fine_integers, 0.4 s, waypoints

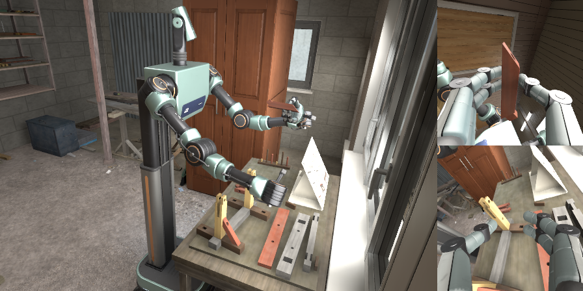R 583 -168 310, -22 88 -41, 94 7 -35, 39, tips 0 -28 146, 12 27 147, -12 27 147. L 587 -42 606, -20 -88 44, 8 43 90, 17, tips 0 17 145, 12 -17 146, -12 -17 146. Base. Camera 781 -1169 915, -37 84 -40, 91 41 3
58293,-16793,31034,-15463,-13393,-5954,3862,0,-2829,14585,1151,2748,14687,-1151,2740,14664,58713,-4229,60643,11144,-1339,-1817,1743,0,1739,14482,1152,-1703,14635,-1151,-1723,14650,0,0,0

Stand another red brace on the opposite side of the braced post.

58812,-15560,34080,-12946,-14334,-8719,3836,0,-2825,14590,1151,2738,14693,-1151,2752,14656,59618,-5649,62937,10231,-1269,-1839,279,0,-1150,12894,1151,623,13611,-1152,704,13613,-6,11,0
